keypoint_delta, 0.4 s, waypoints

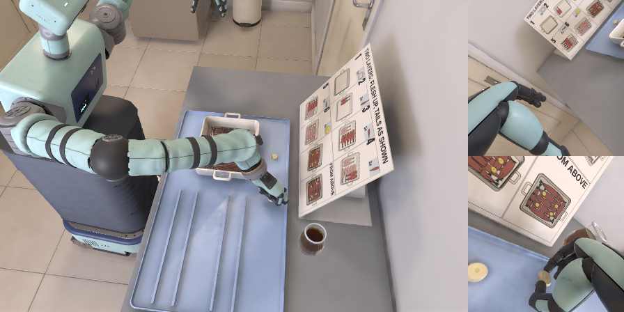R 101 810 440, 2 100 -1, 79 -3 -61, 7, tips 15 25 90, 15 52 92, 5 36 59. L -86 603 1015, 0 100 0, -98 0 20, 81, tips 13 10 103, 18 -89 104, 3 -90 105. Base. Camera 827, 0 81 59, 100 0 0

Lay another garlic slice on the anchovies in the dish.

R470450540504500497496500503t500501499i500498499m500501499 L499500500500499500500499500 B500501499
